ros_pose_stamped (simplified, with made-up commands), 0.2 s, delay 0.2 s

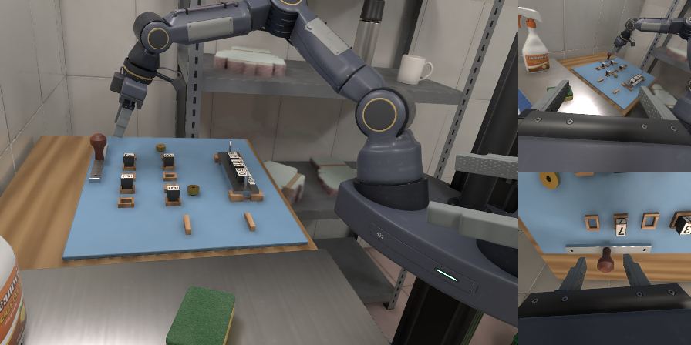R 490 -602 107, 26 -22 -94, 41 91 -10, 58. L 419 97 262, 23 -96 -18, -96 -25 15, 110. Base. Camera 813 219 416, -62 -66 -42, -76 64 12
right_pose: {position: {x: 0.4902, y: -0.6025, z: 0.1070}, orientation: {x: 0.200, y: 0.965, z: -0.081, w: 0.152}}
right_gripper: {position: 0.0578}
left_pose: {position: {x: 0.4189, y: 0.0966, z: 0.2620}, orientation: {x: 0.637, y: -0.430, z: 0.470, w: 0.434}}
left_gripper: {position: 0.1100}
base: {forward: 0.0000, left: 0.0000, turn_left: 0.000}

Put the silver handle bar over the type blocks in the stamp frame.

right_pose: {position: {x: 0.5332, y: -0.6265, z: 0.1027}, orientation: {x: 0.336, y: 0.918, z: -0.071, w: 0.198}}
left_pose: {position: {x: 0.4189, y: 0.0967, z: 0.2619}, orientation: {x: 0.636, y: -0.430, z: 0.471, w: 0.434}}
base: {forward: -0.0001, left: 0.0001, turn_left: 0.000}
